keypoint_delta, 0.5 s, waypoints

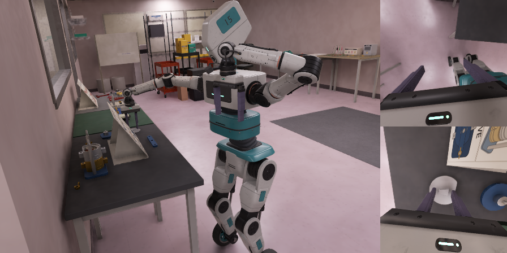R -457 607 1872, 0 100 0, -94 0 -33, 50. L 137 325 1086, 0 100 0, -55 0 83, 128. Base. Camera 1498, -2 32 95, 100 7 0

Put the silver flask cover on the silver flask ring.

R500507500472501489528501510 L500500500 B500500500
